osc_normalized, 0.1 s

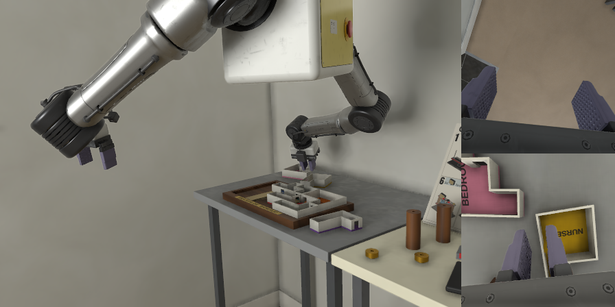R 190 -704 71, -5 -45 -89, -100 10 0, 22. L 561 0 233, 0 -16 -99, -98 18 -3, 94. Base. Camera -283 861 462, 45 -87 -20, -89 -44 -6

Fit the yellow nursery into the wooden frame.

[0.001, -0.002, -0.025, 0.000, 0.000, 0.000, 0.54, 0.000, 0.000, 0.000, 0.000, 0.000, 0.000, -1.00, 0.000, 0.000, 0.000]
